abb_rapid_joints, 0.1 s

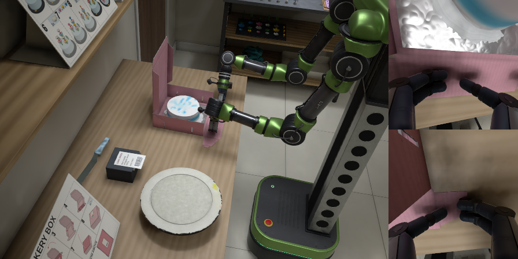R joints 0 12 86 39 -97 93, 534 -155 3, 0 -2 -100, 3 -100 2, 17, tips 0 -18 129, 12 14 129, -12 17 131. L joints -8 10 85 51 -85 100, 528 44 5, 1 -20 -98, 3 -98 20, 20, tips 0 19 129, 12 -18 131, -12 -18 131. Torso joints 638. Base. Camera 360 1401 1221, 14 -72 -68, -97 -24 5
T_ROB_R: MoveAbsJ [0.0,11.5,85.9,39.3,-96.8,93.4], vmax, fine, tool0;
T_ROB_R: g_MoveTo 17.2;
T_ROB_R: Set_thumb [0.0,-18.5,129.2];
T_ROB_R: Set_index [11.5,14.3,129.5];
T_ROB_R: Set_middle [-11.5,17.4,130.6];
T_ROB_L: MoveAbsJ [-8.1,10.3,84.5,50.6,-85.3,99.5], vmax, fine, tool0;
T_ROB_L: g_MoveTo 19.8;
T_ROB_L: Set_thumb [0.0,19.0,129.5];
T_ROB_L: Set_index [11.5,-17.9,130.6];
T_ROB_L: Set_middle [-11.5,-17.9,130.5];
Set_torso [638.0];
Set_base [0.0,0.0,0.0];

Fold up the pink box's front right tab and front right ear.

T_ROB_R: MoveAbsJ [0.3,11.6,85.0,40.3,-96.5,92.9], vmax, fine, tool0;
T_ROB_R: g_MoveTo 26.1;
T_ROB_R: Set_thumb [0.0,-26.4,133.1];
T_ROB_R: Set_index [11.5,16.8,130.5];
T_ROB_R: Set_middle [-11.5,17.6,130.8];
T_ROB_L: MoveAbsJ [-7.8,10.2,82.8,51.5,-84.6,98.1], vmax, fine, tool0;
T_ROB_L: g_MoveTo 28.2;
T_ROB_L: Set_thumb [0.0,19.5,129.7];
T_ROB_L: Set_index [11.5,-25.8,135.5];
T_ROB_L: Set_middle [-11.5,-26.0,136.5];
Set_torso [636.9];
